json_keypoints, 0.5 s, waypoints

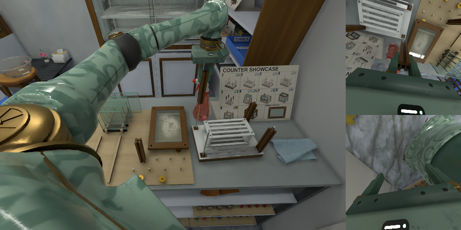R -9 -254 641, 1 0 -100, -32 95 -1, 110. L 556 337 1189, -1 0 -100, -76 66 1, 24. Base. Camera 87 56 1518, 51 49 -71, 69 -72 0
{"right": {"points": [-10.1, -253.5, 761.0, 12.1, -315.3, 641.4, -29.7, -192.3, 640.6]}, "left": {"points": [556.6, 337.0, 1309.3, 539.1, 351.3, 1189.4, 572.0, 322.7, 1189.1]}, "base": [0.0, 0.0, 0.000]}

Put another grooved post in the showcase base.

{"left": {"points": [556.5, 338.2, 1181.7, 540.8, 350.8, 1061.8, 570.0, 325.4, 1061.5]}}
